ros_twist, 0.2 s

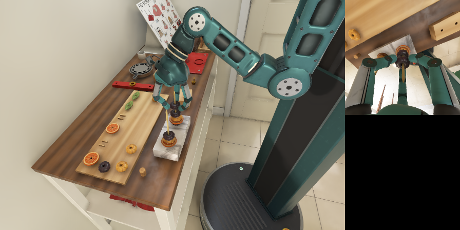R 338 -152 965, 0 0 -100, -100 2 0, 34, tips 0 -24 152, 22 13 152, -23 13 153. Base. Camera 478 296 1356, -20 -70 -69, -94 34 -7

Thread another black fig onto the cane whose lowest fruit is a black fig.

twist: {linear: {x: 0.000, y: 0.000, z: 0.160}, angular: {x: 0.00, y: 0.00, z: 0.00}}
gripper: {position: 0.039}
thumb: {thumb_x: 0.000, thumb_y: -0.025, thumb_z: 0.001}
index: {index_x: 0.020, index_y: 0.012, index_z: 0.001}
middle: {middle_x: -0.020, middle_y: 0.012, middle_z: 0.001}
cmd_vel: {linear: {x: 0.000, y: 0.000}, angular: {z: 0.00}}
